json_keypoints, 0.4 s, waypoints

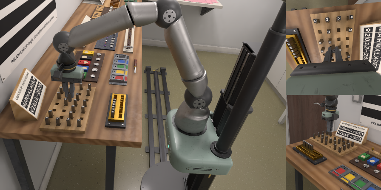R 572 33 100, 0 0 -100, 100 0 0, 11. Base. Camera 351 773 687, -8 -79 -60, -99 1 11
{"arm": {"points": [571.4, 33.4, 220.2, 556.3, 33.1, 100.2, 587.2, 33.1, 100.3]}, "base": [0.0, 0.0, 0.000]}

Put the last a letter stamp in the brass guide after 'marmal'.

{"arm": {"points": [422.2, -19.1, 222.4, 411.9, -18.4, 102.4, 431.9, -18.6, 102.4]}, "base": [0.0, -0.2, 0.000]}
